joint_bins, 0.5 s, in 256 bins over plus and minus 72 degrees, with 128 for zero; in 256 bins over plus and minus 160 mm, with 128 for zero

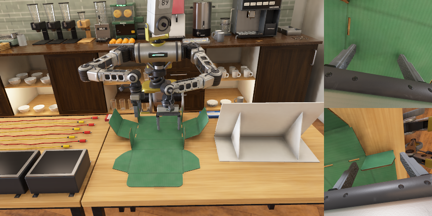R joints 80 41 -88 119 -99 90 -9, 364 -124 63, 0 0 -100, -100 4 0, 96. L joints 73 20 -83 88 65 -86 65, 493 50 23, 17 0 -99, -4 -100 0, 96. Torso joints 362. Base. Camera 1588 48 702, -89 -2 -46, 0 100 -4

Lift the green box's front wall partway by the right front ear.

126 127 127 123 126 126 125 223 125 127 124 123 126 135 127 222 128 128 128 128
